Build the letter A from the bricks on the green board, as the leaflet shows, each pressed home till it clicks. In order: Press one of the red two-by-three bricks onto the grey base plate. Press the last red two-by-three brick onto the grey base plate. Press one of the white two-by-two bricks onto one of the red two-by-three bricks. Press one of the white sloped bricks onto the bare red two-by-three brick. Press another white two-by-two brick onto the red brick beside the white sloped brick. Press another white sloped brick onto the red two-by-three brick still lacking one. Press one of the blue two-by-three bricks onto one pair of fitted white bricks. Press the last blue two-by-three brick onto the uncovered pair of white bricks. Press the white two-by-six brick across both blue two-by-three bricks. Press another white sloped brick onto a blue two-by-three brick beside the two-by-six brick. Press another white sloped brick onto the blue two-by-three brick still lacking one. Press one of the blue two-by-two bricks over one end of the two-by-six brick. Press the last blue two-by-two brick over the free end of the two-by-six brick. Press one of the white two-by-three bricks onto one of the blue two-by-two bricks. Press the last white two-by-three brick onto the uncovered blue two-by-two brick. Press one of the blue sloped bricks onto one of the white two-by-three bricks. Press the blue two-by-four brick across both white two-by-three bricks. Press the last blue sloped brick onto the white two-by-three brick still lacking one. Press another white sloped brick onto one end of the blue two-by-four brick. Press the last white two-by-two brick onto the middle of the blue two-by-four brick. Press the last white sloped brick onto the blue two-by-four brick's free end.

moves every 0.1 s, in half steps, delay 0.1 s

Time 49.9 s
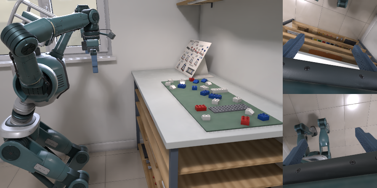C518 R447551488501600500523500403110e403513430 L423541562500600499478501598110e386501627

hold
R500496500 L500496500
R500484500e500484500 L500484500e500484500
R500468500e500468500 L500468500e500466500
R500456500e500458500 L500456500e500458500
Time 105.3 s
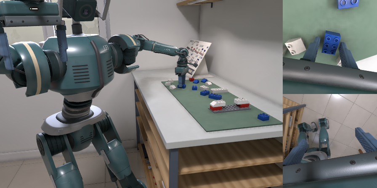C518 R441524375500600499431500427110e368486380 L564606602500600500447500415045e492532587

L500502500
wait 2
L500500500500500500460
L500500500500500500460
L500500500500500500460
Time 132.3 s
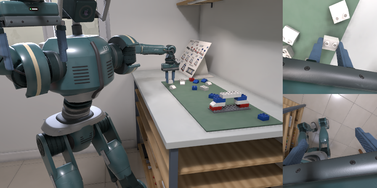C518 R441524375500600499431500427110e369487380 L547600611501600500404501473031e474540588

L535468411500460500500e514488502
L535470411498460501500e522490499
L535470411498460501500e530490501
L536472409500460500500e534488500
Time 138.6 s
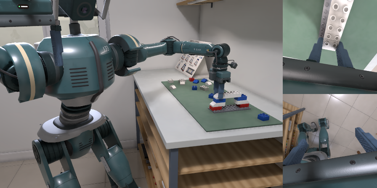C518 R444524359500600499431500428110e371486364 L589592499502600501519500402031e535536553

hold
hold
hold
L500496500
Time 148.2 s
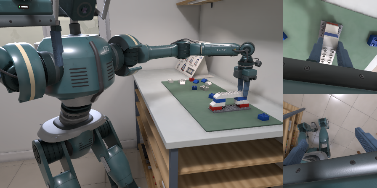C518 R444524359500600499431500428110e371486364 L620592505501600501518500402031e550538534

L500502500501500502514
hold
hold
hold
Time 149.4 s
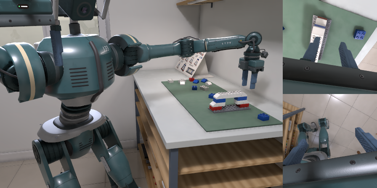C518 R444524359500600499431500428110e371486364 L623581494500600501523501403045e554536527

L526552408500490500500
L523556415500490500500
L520560427500492500500
L513554452
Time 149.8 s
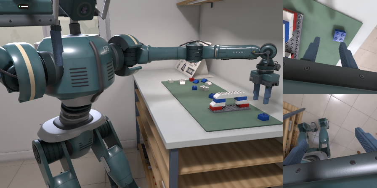C518 R444524359500600499431500427110e371486364 L628594475499600501530501405045e560539509

L507544478499498498500
L503524493
L502506499
hold
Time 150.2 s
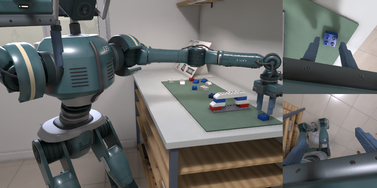C518 R444524359500600499431500427110e371486364 L629601470500600500532500405045e561542501

hold
L500518500
L502536499
L502536499
L502526499
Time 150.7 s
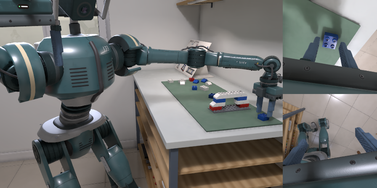C518 R444524359500600499431500427110e371486364 L629606470500600500532500405045e560545499

L500512500
hold
hold
L500500500502500499460
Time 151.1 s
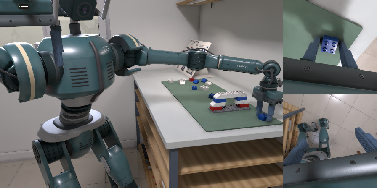C518 R444524359500600499431500428110e371486364 L629609470500600500531500405045e560546499

L500500500502500499460
L500500500500500500460
L500500500500500500467
hold
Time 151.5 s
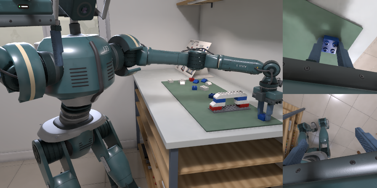C518 R444524359500600499431500427110e371486364 L629609470500600501532501405031e560546499

hold
L500498503
L498486504
L497468507
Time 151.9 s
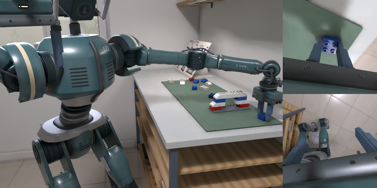C518 R444524359500600499431500427110e371486364 L629608470500600501531501405031e560545500

L491450521498502501500
L483436539498504501500
L478432555500506500500
L473438566501508502500
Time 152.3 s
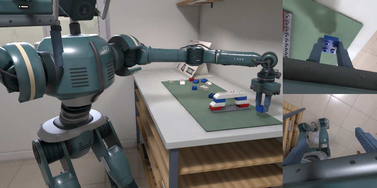C518 R444524359500600499431500427110e371486364 L627598474501600500530500405031e560541508

L472446574500508503500
L469452578498508501500
L469464581500508500500
L469480578501510502500
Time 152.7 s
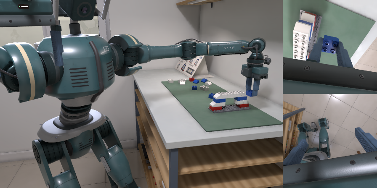C518 R444524359500600499431500427110e371486364 L622585490501600500524500403031e555537526

L477500558
L485514535500504500500
L494512516
hold
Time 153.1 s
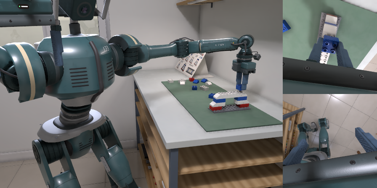C518 R444524359500600499431500428110e371486364 L617584503501600501519500402031e549537537

hold
hold
L503508500
L503514500
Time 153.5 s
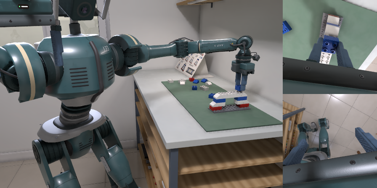C518 R444524359500600499431500427110e371486364 L617585504501600501519501402031e549537537

L498512501
hold
L497504500
L499504498
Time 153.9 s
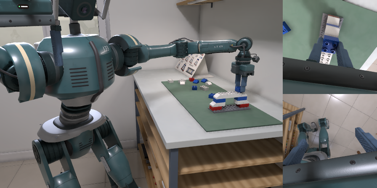C518 R444524359500600499431500427110e371486364 L617586504501600501519501402031e549537537

hold
L500506500
L500514500
L500524500500500503500
L500526500
L500522500501502504500
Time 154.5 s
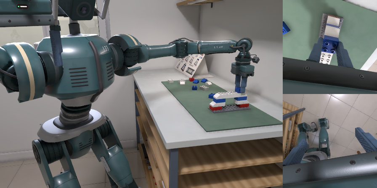C518 R443524359500600499431500427110e371486364 L616587504501600501519500402031e549538537

L500514500500502503500
L500504500500500500500
L500502500
hold
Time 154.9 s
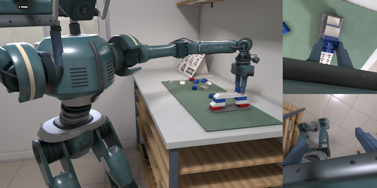C518 R444524359500600499431500428110e371486364 L616587504501600501518501402031e549538537

hold
L500502500500500500514
hold
hold
hold
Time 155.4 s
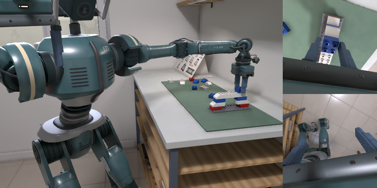C518 R444524359500600499431500428110e371486364 L616588504501600501518501402044e549538537

L500490500
L500476500
L497454507500502500500
L493432517
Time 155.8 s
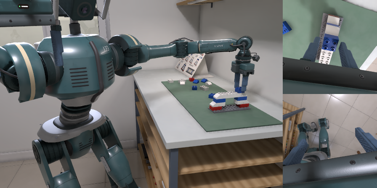C518 R444524359500600499431500427110e371486364 L616582505501600501518501402045e549537537

L483430539498504501500
L472448564498508501500
L466478583500512500500
L463506590500512500500
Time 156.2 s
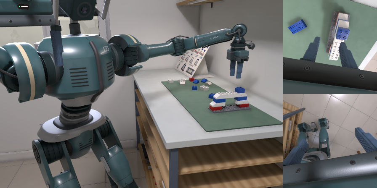C518 R444524359500600499431500427110e371486364 L612571515501600500514500401045e546535542

L461524591501512502500
L462534588501512502500e447506553
L462536588500512500500e446508548
L462536588498512501500e445508544
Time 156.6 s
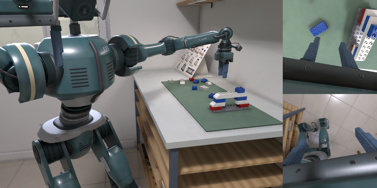C518 R444524359500600499431500428110e371487364 L604576535501600501504501400045e534536554

L462536588498512501500e448504537
L463536590500510500500e448504534
L463536590500510500500e452504529
Re500498500 L464536587500512500500e456506524
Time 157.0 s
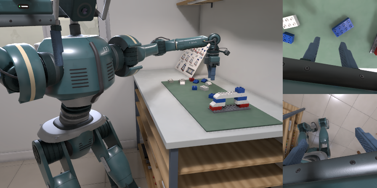C518 R444524359500600499431500428110e371487364 L595585558500600500495500400045e519538564

L464536587500512500500e457506518
L463536590500512500500e464504515
L464538587500512500500e469506512
L466538580500510500500e477506509
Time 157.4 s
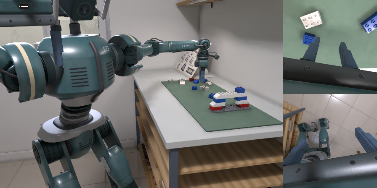C518 R444524359500600499431500427110e371486364 L587593578500600500485500401045e512539568

L473538566500508500500e482506505
L481534545500506500500e487508502
L490522524
L497510510
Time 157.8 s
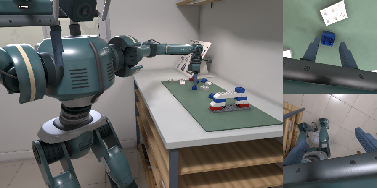C518 R444524359500600499431500428110e371487364 L582599588500600500481500402045e509540569

hold
hold
L502516499502502499500
L502532499
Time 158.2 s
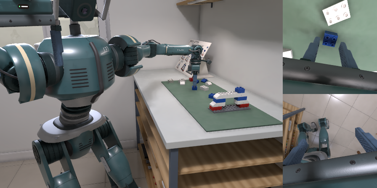C518 R444524359500600499431500428110e371487364 L582600589500600500481500402045e509540569

L500534500
L500524500
L502512499
hold
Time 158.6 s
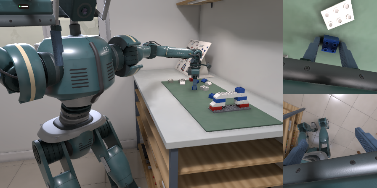C518 R444524359500600499431500427110e371487364 L582607589501600501480501402045e510542568

L500500500
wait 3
L500500500500500500460
L500500500500500500460
L500500500500500500460
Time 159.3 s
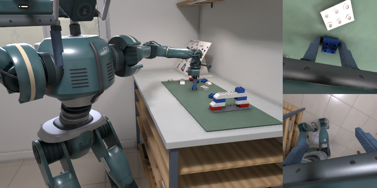C518 R444524359500600499431500428110e371487364 L582607589501600501480501402039e510542568

hold
hold
hold
L501494494
L501484484500498500500
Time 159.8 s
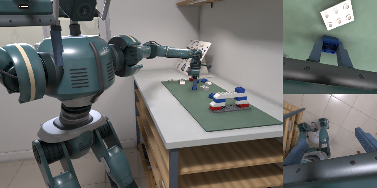C518 R444524359500600499431500427110e371487364 L582606588501600501480501402031e510542568

L505476465500496500500
L507470441498492501500e491498501
L509470423500490503500e500498500
L511472411500488500500e507496500
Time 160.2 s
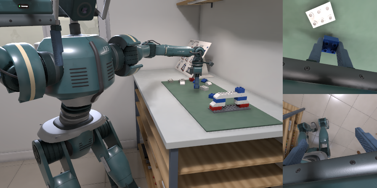C518 R444524359500600499431500427110e371486364 L583601579501600500484500401031e508541569

L512474406500488500500e510496497
L512474406500488500500e514496495
L512474406500488500500e521498492
L513476405498488501500
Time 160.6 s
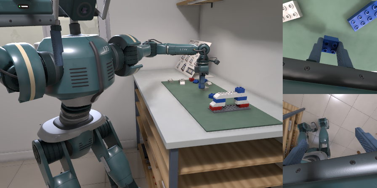C518 R444524359500600499431500427110e371486364 L586595558501600501493501400031e510540568

L513476405498488501500
L513476405500488500500
L512474406500488500500
L512474406500488500500
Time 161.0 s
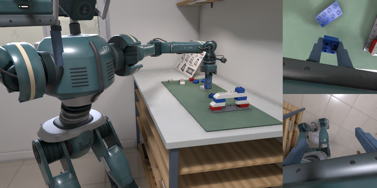C518 R444524359500600499431500427110e371486364 L589590536501600501503501400031e517539565

L512476406500488500500
L512476406500488500500
L513478408500488500500
L513482410500488500500
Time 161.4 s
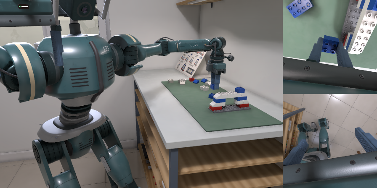C518 R444524359500600499431500427110e371486364 L591585515501600501512501401031e528537559

L512492423500490500500
L508504445500494500500
L504508470
L502504489
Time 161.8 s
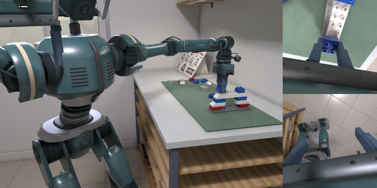C518 R444524359500600499431500427110e371486364 L593584500500600501518501402031e537536552

hold
hold
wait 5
L501506502500498500500
L502514503
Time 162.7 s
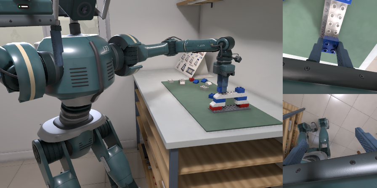C518 R444524359500600499431500427110e371486364 L593585500501600501518500402031e538536551

L500512503
hold
L497504500
L498504497
L499504498
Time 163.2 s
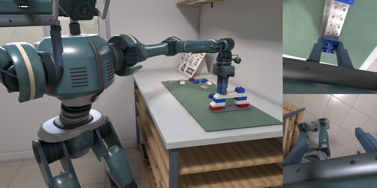C518 R444524359500600499431500427110e371486364 L593586500501600500519500402031e537536551

L500506500
L501514502
L500524500500500503500
L500526500501500504500
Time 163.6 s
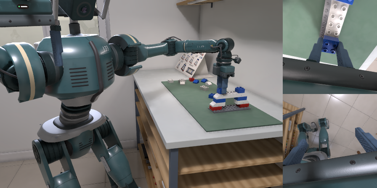C518 R444524359500600499431500427110e371486364 L593586500501600500519500402031e537536551

hold
L500510500
L501504502503502500500
L501502502
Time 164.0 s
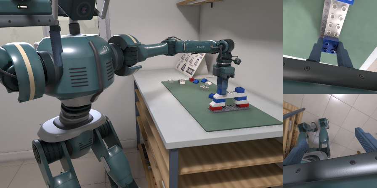C518 R444524359500600499431500427110e371486364 L593587500500600500519500402031e538537551

hold
L500502500500500500500
hold
L500502500500500500514
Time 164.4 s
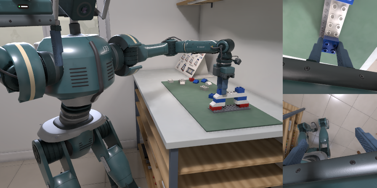C518 R444524359500600499431500428110e371486364 L593587500500600500518500402031e537537551

hold
hold
hold
L500496500
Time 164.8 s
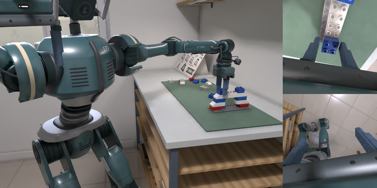C518 R444524359500600499431500427110e371486364 L593587500500600500518500402045e537537551

L500482500
L500464503
L499442513500498500500
L495428528500496500500
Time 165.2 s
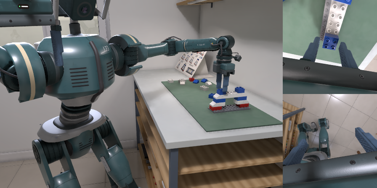C518 R444524359500600499431500427110e371486364 L593582501500600500519500402045e537536551

L489438554500492500500
Re498500501 L485460579501490502500e465512530
L481488594501488502500
L480514597500486500500
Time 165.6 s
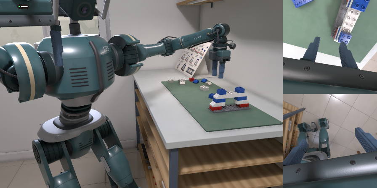C518 R444524359500600499431500427110e371486364 L591570514500600500525500403045e533537555

L482528599500486500500
L483532598500488500500
L482532596500488500500
L482532596500486500500
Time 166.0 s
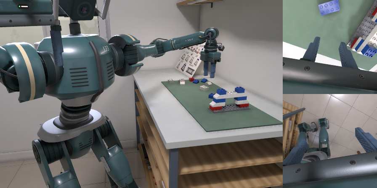C518 R444524359500600499431500428110e371486364 L586576539500600500536500407045e518540565

L480532597500486500500
L482532596500488500500
L482532596500488500500
L482534596501486502500
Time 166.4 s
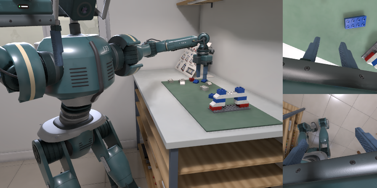C518 R444524359500600499431500428110e371486364 L582583561500600500545500411045e508540569

L483534598502486499500
L484534595502488499500
L483536590500488500500e490508503
L486538584500488500500e497514500
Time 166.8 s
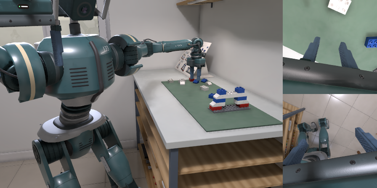C518 R444524359500600499431500428110e371486364 L579590579500600500552500415045e504540570

L489534561500492500500
L494528536502496499500
L497516517502498499500
hold
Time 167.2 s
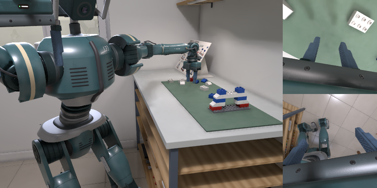C518 R444524359500600499431500427110e371486364 L577597592500600501557500418045e504542570

hold
hold
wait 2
B497502500
B491507500
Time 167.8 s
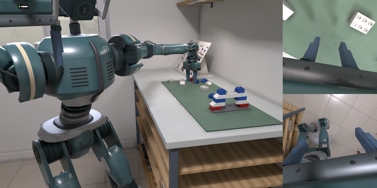C518 R444524359500600499431500428110e371486364 L577597592500600501557500418045e504542570

B482515500
B473522500
B466527500
B461530500
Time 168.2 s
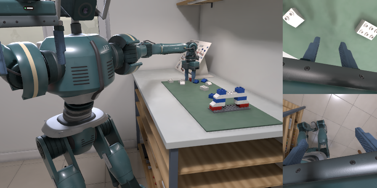C518 R443524368500600500431500428110e370486374 L576597601500600501557501418045e503542579

B459532500
B461531500
B464529500
B470524500
